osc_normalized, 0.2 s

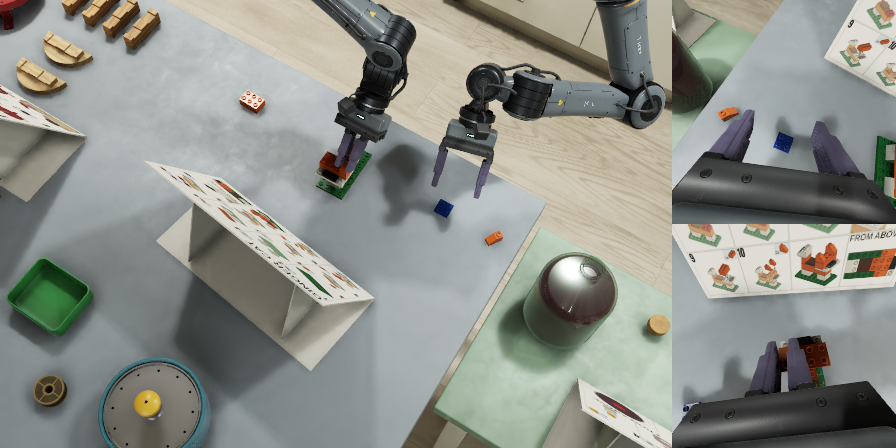R 507 -8 104, 66 2 -75, 2 -100 0, 14. L 434 204 108, 68 18 -71, 26 -97 0, 74. Camera 1224 421 1484, -38 -24 -89, -54 84 0

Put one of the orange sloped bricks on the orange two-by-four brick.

[-0.002, 0.000, -0.006, 0.000, 0.000, 0.000, 1.00, 0.000, 0.000, 0.000, 0.000, 0.000, 0.000, -0.57]
